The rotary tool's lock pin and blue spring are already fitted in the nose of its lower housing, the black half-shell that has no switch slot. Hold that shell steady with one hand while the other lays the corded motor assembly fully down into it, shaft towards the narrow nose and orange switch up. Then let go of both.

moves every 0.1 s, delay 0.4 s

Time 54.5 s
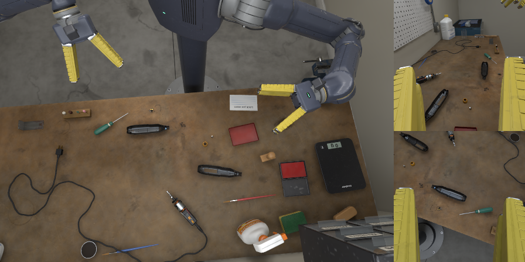C577 R423655335525574437406502465110e334650392 L551668310405507469469497595110e644696399

hold
Le502494501
Le506484504
Le508477505
Le508475505
Le508475504
Le507476503
Le506477503
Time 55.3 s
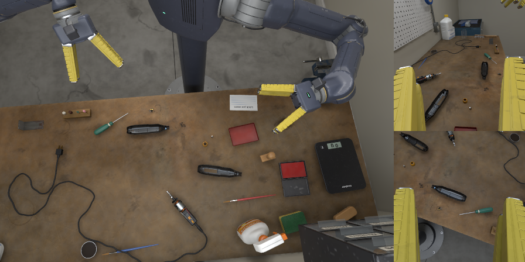C577 R423655335525574437406502465110e334650392 L551668310405507469469497595110e645693400

Le505480502
hold
hold
R500502499500499500500 L497501498501500501500
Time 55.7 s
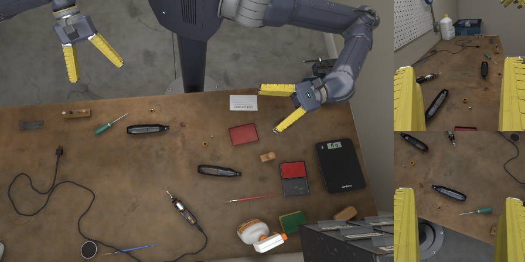C577 R423655335525574437406502465110e334650392 L551668310405507470469496595110e649683401

R500504498500496500500 L492503495503500502500e499507490
R500510494499491499500 L482507489506501505500e497515477
R501515491499487498500 L472510482510502509500e494522464
R501520488499483498500 L464513476513502511500e492524454
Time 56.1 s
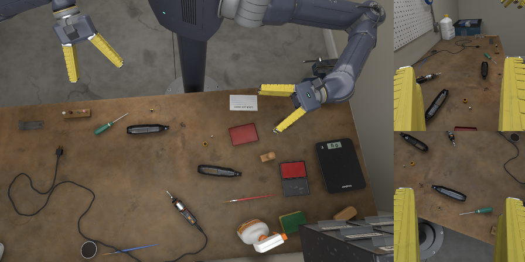C577 R423655335525574437406502465110e334650392 L551668310405507469469496595110e650678402

R501522487498481498500 L459514473515502511500e491516449
R501524487498480498500 L457516472516501510500e491506446
R501524488498481498490 L458517471516500509500e491497446
R501522489499483498500 L464516474514499507500e491493453
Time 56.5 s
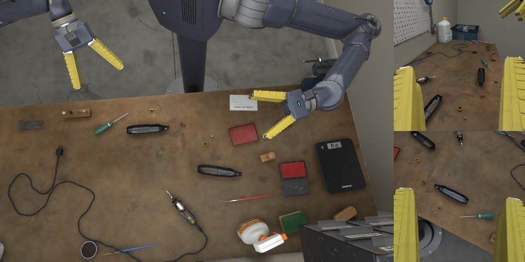C577 R424660332535573441412503452110e333657394 L542671305404501472472484595110e649683393

R501519491499486499500 L470514477512498504500e492489460
R501517492499488499500 L474512479511497502500e491489464
R501516493499489499500 L477511480510496501500e491489468
R500515494499490499487 L479511482509496500500
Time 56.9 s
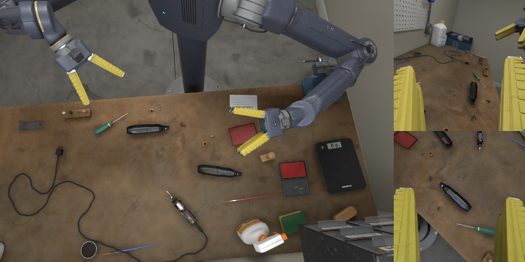C577 R424670327551571451429503430110e332670398 L525677293404493473478460589110e645687372

R500514494499490499500 L481511483509496499500
R500514494499491499486 L482511484509496498500
R500514494499491499500 L484510485508496497500
R500513495499492499500 L487508488507496497500
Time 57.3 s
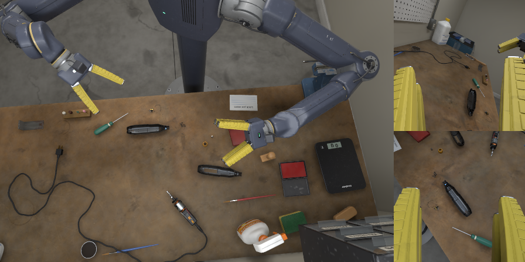C577 R424677324560569460442504419098e333677398 L515682285405494469476446581110e641684356

R500512495499493500500 L489507489506496497500
R501511496499493500500 L490507490505497497500
R501512496500493499500 L490506489505497497500
R500513495500493499500 L491507489505496497500
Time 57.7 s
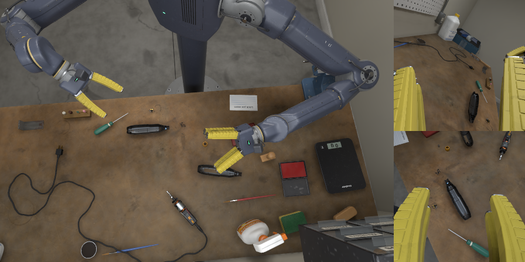C577 R424682321566568468454503411081e334681398 L508686279407501464471438573110e637681346

R500513495500493499500 L491507490505496496500
R500513495499492500500 L492507490505496495500
R500514495499492500500 L492506490505495495500
R500514495499492500500 L492507490505495495500
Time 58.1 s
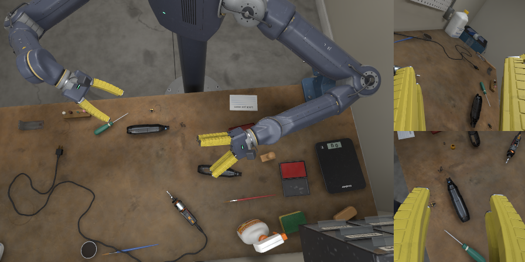C577 R425687319570567474463503407081e336683397 L503689274409507460465434567110e634677339

R501518494499490499500 L491509488506494494500e489497484
R501526491499486499500 L488512483508492491500e483499479
R500532489499483499500 L485515481510490489500e478499474
R500533489499483498500 L485514481510488488500
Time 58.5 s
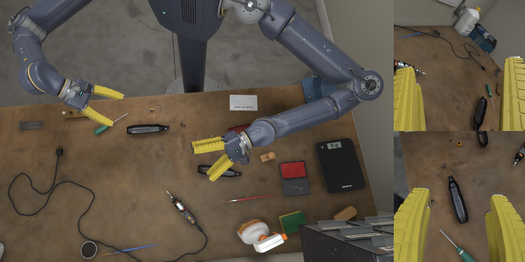C577 R424693317572567482473502404081e337685395 L500692270412515454457432559110e630672332

R500527491499486499500 L488514482509487487500
R500518495499491500500 L489513482509487487500
R500508497499495500500 L490513482508487487500
L491511483508487487500
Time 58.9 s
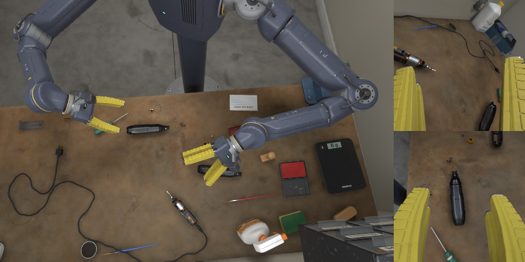C577 R425704313576565496494501400081e341688390 L495697263421531447443432546110e624671324

L492512484507486487500
L493511484507486488500
L493511485506486488500
L494511485506485488500
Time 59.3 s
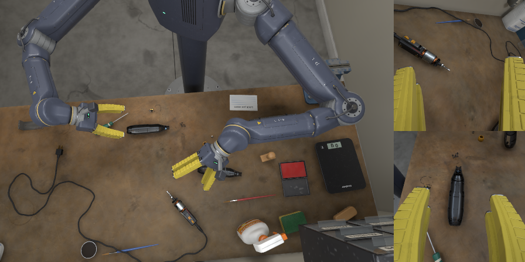C577 R425710311577564505506500400081e344690386 L490702256438551440425440526110e612672312

L494511485505485488486
L495511485505485488500
L496510485505484488471
L495510486505484488500
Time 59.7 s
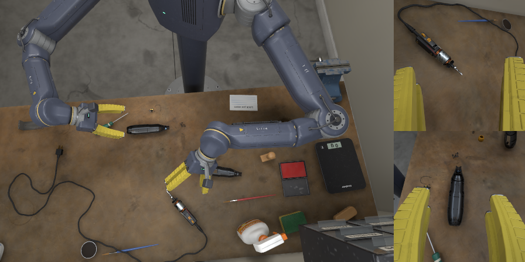C577 R425710311577564505506500400081e344690385 L487707249460565436412452505110e598671302

L495510487505484489463
L496510487504484489500
L496509487504484490500
L495509487503483490500
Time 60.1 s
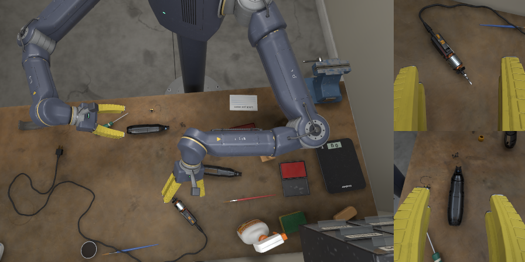C577 R425710311577564504506500400081e344690385 L485711243486575435407467482099e581669294

L496509487503483490500
L496509487503483491500
L496509488503483492500
L496508489502484492500
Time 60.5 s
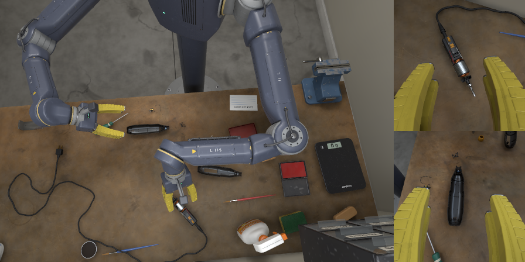C577 R425710311577564504506500400081e344690385 L483715238511579440410482460068e564666288

L497506491501488493500
L498504494501492496500
hold
hold
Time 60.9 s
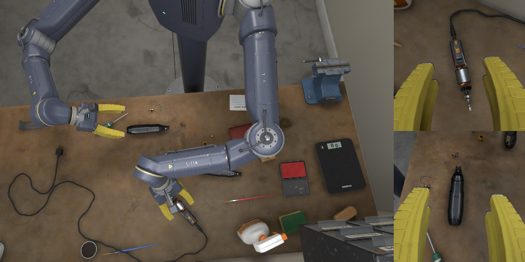C577 R425710311577564504506500400081e344690385 L482719233535578449421495439068e546664286

L500500500
hold
hold
L501507499500500500484
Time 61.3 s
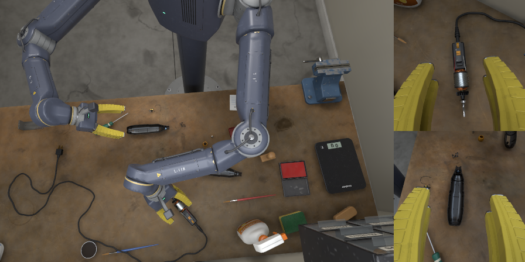C577 R425710311577564504506500400081e344690385 L481720231544577454427500431068e536663286

L503516497
L507532494500499500500
L510542492
L508539493
L505527495499500500500
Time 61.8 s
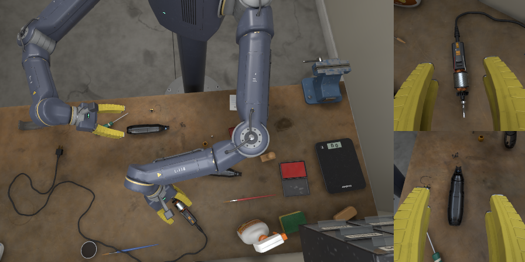C577 R425710311577564504506500400081e344690386 L481722230544577453427500432068e536663286

L502515498
L501511500
L500506500
L499503500
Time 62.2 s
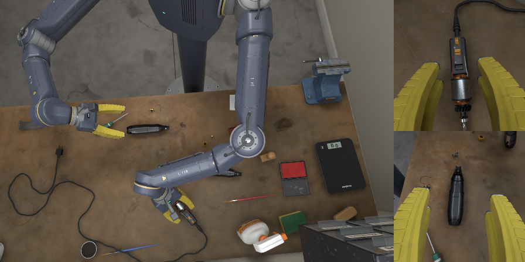C577 R425710311577564504506500400081e344690386 L484736227545577454428500431053e536673287

hold
L500501500
L500501500500500500469
hold
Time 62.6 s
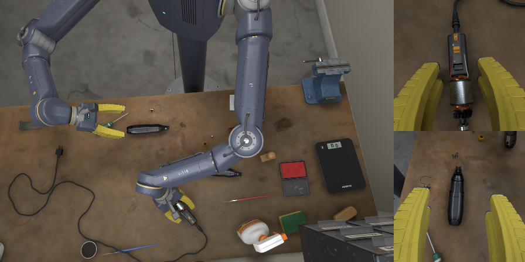C577 R425710311577564504506500400081e344690386 L485741227545577454428500431053e536676288

hold
hold
hold
hold
